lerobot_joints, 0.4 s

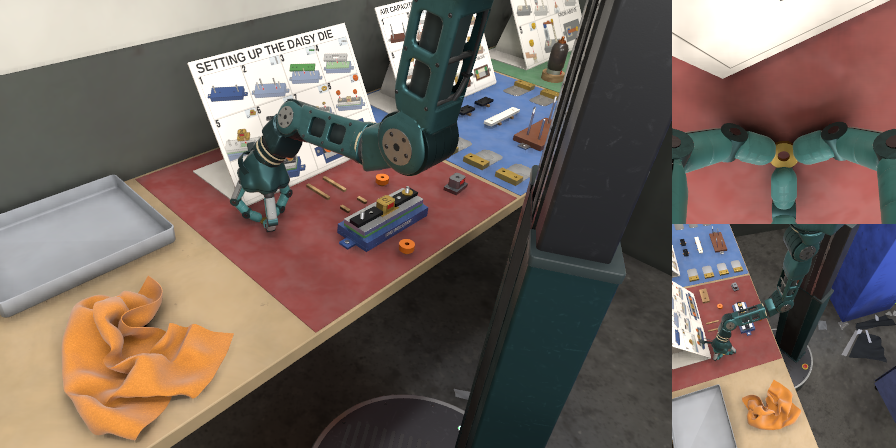R joints 30 -1 83 29 -51 132, 397 -133 -2, 1 0 -100, -99 -10 -1, 16, tips 0 -16 136, 14 8 136, -15 8 136. Torso joints 828. Base. Camera 24 685 656, 22 -78 -59, -96 -29 3
{"j1.pos": 29.8, "j2.pos": -1.0, "j3.pos": 83.1, "j4.pos": 29.0, "j5.pos": -51.4, "j6.pos": 132.2, "grip.pos": 11, "thumb_x.pos": 0.0, "thumb_y.pos": -15.8, "thumb_z.pos": 135.7, "index_x.pos": 14.1, "index_y.pos": 8.2, "index_z.pos": 136.0, "middle_x.pos": -14.6, "middle_y.pos": 8.4, "middle_z.pos": 136.1, "t1.pos": 827.8, "forward.pos": 0.0, "left.pos": 0.0, "turn_left.pos": 0.0}

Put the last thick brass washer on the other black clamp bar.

{"j1.pos": 34.0, "j2.pos": -4.9, "j3.pos": 92.7, "j4.pos": 32.1, "j5.pos": -61.5, "j6.pos": 124.9, "grip.pos": 1, "thumb_x.pos": 0.0, "thumb_y.pos": -13.8, "thumb_z.pos": 134.9, "index_x.pos": 9.3, "index_y.pos": 5.3, "index_z.pos": 133.6, "middle_x.pos": -9.8, "middle_y.pos": 5.5, "middle_z.pos": 133.7, "t1.pos": 827.8, "forward.pos": 0.0, "left.pos": 0.0, "turn_left.pos": 0.0}
